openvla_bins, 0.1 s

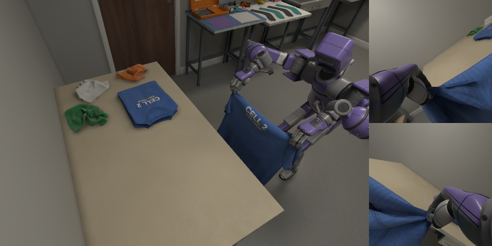R 290 -180 1185, -32 76 57, -82 8 -57, 0, tips 15 46 121, 19 58 125, 5 59 126, -13 53 122. L 487 83 942, -32 76 57, 82 -8 57, 0, tips 14 -46 121, 16 -60 125, 3 -57 124, -13 -53 122. Base. Camera 1697, 2 -69 -73

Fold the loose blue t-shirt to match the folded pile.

128 128 128 128 128 128 0 128 128 128 128 128 128 128 128 128 128 128 128 128 128 128 128 128 128 0 128 128 128 128 128 128 128 128 128 128 128 128 128 128 128
